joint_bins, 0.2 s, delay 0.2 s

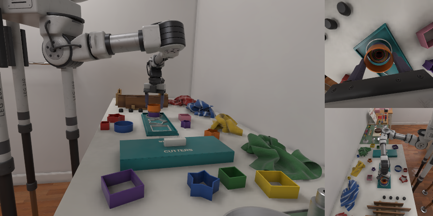R joints -5 100 -100 115 -85 77 28, 453 392 71, 0 0 -100, 100 1 0, 72. Torso joints 636. Base. Camera 716 -566 272, -22 95 -21, 97 23 4

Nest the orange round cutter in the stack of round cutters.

128 127 126 127 126 127 128 160 128 128 128 128
